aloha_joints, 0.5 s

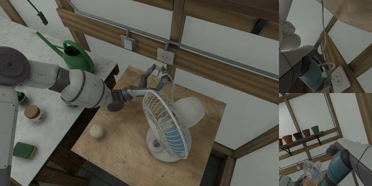R joints 23 132 25 134 68 14 116, 513 -15 506, -11 86 -49, 90 30 33, 119, tips 21 -14 152, 30 130 154, 6 130 155. L joints 1 112 -21 104 -67 -73 70, 698 696 208, 69 59 41, -64 77 -3, 29, tips 21 -32 153, 30 -80 155, 6 -82 155. Torso joints 417. Camera 497 219 895, 10 49 -86, 95 -29 -5
[0.009, 1.955, -0.363, 1.820, -1.172, -1.277, 1.221, 0.24, 0.021, -0.032, 0.153, 0.030, -0.080, 0.155, 0.006, -0.082, 0.155, 0.399, 2.305, 0.439, 2.344, 1.182, 0.248, 2.017, 1.00, 0.021, -0.014, 0.152, 0.030, 0.130, 0.154, 0.006, 0.130, 0.155, 0.417]

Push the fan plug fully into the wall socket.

[-0.020, 1.934, -0.305, 1.799, -1.133, -1.253, 1.182, 0.12, 0.028, -0.083, 0.131, 0.029, -0.043, 0.139, 0.007, -0.063, 0.147, 0.401, 2.304, 0.438, 2.345, 1.181, 0.249, 2.017, 1.00, 0.021, -0.014, 0.152, 0.030, 0.130, 0.154, 0.006, 0.130, 0.155, 0.417]
